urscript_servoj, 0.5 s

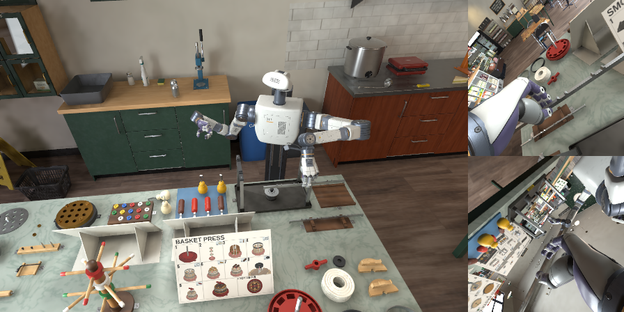R joints -30 19 85 122 133 -92 -141, 249 -460 236, 100 2 0, -2 100 -2, 36, tips 15 21 124, 24 72 125, 6 72 125, -10 40 66, -21 39 59. L joints 116 46 -101 107 70 -83 79, 587 206 266, 5 2 -100, -96 -29 -5, 1, tips 15 -39 124, 23 -55 125, 5 -54 125, -10 -43 56, -21 -39 53. Torso joints 653. Base. Camera 1674 139 1274, -76 -21 -62, -24 97 -3
servoj([-0.5243, 0.3370, 1.4753, 2.1373, 2.3286, -1.5971, -2.4592]) # right
rq_move(160) # right
set_thumb([0.015, 0.021, 0.124]) # right
set_index([0.024, 0.072, 0.125]) # right
set_middle([0.006, 0.072, 0.125]) # right
set_ring([-0.010, 0.040, 0.066]) # right
set_little([-0.021, 0.039, 0.059]) # right
servoj([2.0198, 0.7957, -1.7671, 1.8748, 1.2243, -1.4567, 1.3750]) # left
rq_move(252) # left
set_thumb([0.015, -0.039, 0.124]) # left
set_index([0.023, -0.055, 0.125]) # left
set_middle([0.005, -0.054, 0.125]) # left
set_ring([-0.010, -0.043, 0.056]) # left
set_little([-0.021, -0.039, 0.053]) # left
set_torso([0.653])
set_base([0.000, 0.000, 0.0000])

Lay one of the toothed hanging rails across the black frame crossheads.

servoj([-0.5248, 0.3368, 1.4765, 2.1365, 2.3301, -1.5985, -2.4596]) # right
set_thumb([0.015, 0.022, 0.124]) # right
set_middle([0.006, 0.073, 0.125]) # right
set_little([-0.021, 0.039, 0.060]) # right
servoj([2.0976, 0.5317, -1.6857, 1.8707, 1.3405, -1.6223, 1.5878]) # left
rq_move(255) # left
set_thumb([0.016, -0.054, 0.118]) # left
set_index([0.022, -0.048, 0.122]) # left
set_middle([0.005, -0.047, 0.121]) # left
set_ring([-0.011, -0.044, 0.055]) # left
set_base([0.000, 0.000, 0.0001])
